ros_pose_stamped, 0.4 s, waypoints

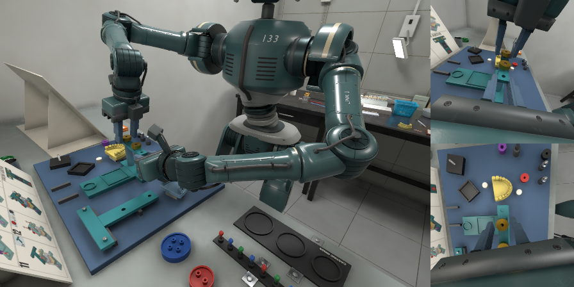R 454 -191 976, 1 -26 -97, -100 -4 0, 37. L 465 -104 945, -13 -96 -26, -99 13 0, 22. Base. Camera 759 342 1249, -72 -52 -46, -60 80 3
right_pose: {position: {x: 0.4535, y: -0.1907, z: 0.9761}, orientation: {x: 0.716, y: -0.686, z: 0.094, w: 0.090}}
right_gripper: {position: 0.0369}
left_pose: {position: {x: 0.4651, y: -0.1036, z: 0.9454}, orientation: {x: 0.523, y: -0.599, z: 0.400, w: 0.456}}
left_gripper: {position: 0.0215}
base: {forward: 0.0000, left: 0.0000, turn_left: 0.000}

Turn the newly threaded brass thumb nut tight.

right_pose: {position: {x: 0.4540, y: -0.1909, z: 1.0049}, orientation: {x: 0.828, y: -0.549, z: 0.066, w: 0.090}}
left_pose: {position: {x: 0.4652, y: -0.1036, z: 0.9455}, orientation: {x: 0.523, y: -0.598, z: 0.401, w: 0.455}}
left_gripper: {position: 0.0000}
base: {forward: -0.0001, left: -0.0002, turn_left: 0.000}
